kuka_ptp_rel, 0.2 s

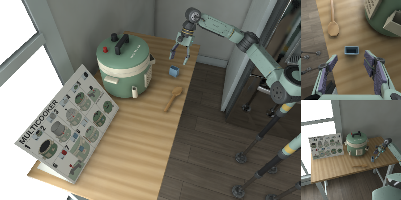R joints 62 90 -65 82 -73 99 -48, 774 -126 101, 12 41 -91, 96 -28 0, 74. Torso joints 621. Base. Camera 635 812 911, 19 -59 -79, -95 -31 0

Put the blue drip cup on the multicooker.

PTP_REL {A1 -0.30, A2 -1.38, A3 -1.19, A4 1.15, A5 -1.18, A6 -1.57, A7 0.44}
